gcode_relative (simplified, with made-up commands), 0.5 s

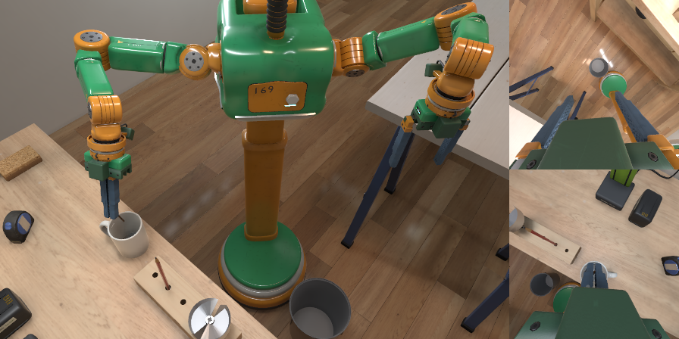R 347 -373 183, 38 -14 -92, -36 -93 -1, 3. L 346 251 305, 0 0 -100, 0 -100 0, 80. Camera 814 -105 854, -64 5 -76, 7 100 1

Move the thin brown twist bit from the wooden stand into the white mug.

T1 G91 G1 X-3.0 Y-2.5 Z-5.3 A0.0 B0.3 C-0.4 S0.0
T2 G91 G1 X0.3 Y0.2 Z-0.2
